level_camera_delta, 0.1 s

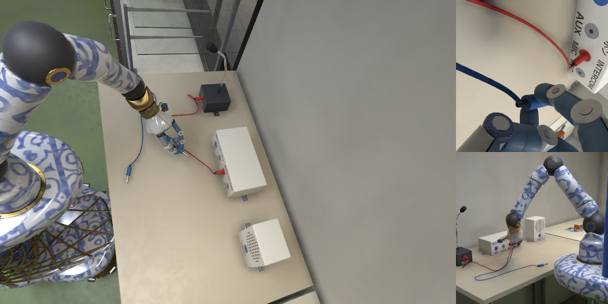R 21 805 407, 60 72 -36, 61 -70 -37, 20, tips 0 29 103, 13 4 150, -12 4 150. Base. Camera 903, 22 87 44, 97 -25 0

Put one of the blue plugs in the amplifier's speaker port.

R522498510501470499485t500500500i490498496m510499496 B500500500
